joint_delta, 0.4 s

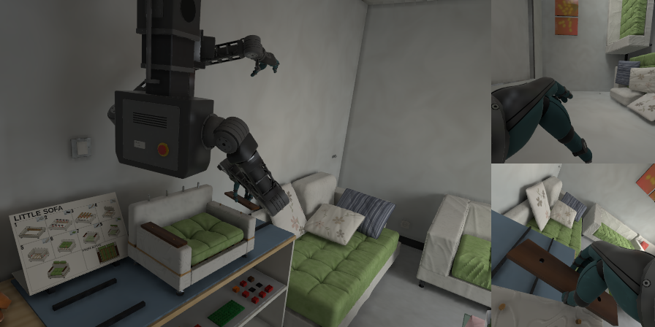R joints 29 27 -58 111 2 -98 81, 477 -103 276, -1 0 -100, 90 -43 -1, 44, tips 15 19 124, 21 78 126, 4 78 125, -13 78 122. L joints 133 -8 -84 68 57 -89 20, 530 -138 911, 67 51 -54, -71 65 -27, 96, tips 15 12 123, 21 -106 124, 4 -106 125, -13 -107 122. Torso joints 585. Base. Camera -926 -758 864, 88 41 -25, 44 -89 9

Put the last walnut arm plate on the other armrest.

R493512488525502515480485t501525494i500485498m500492498r500496499 B500500500
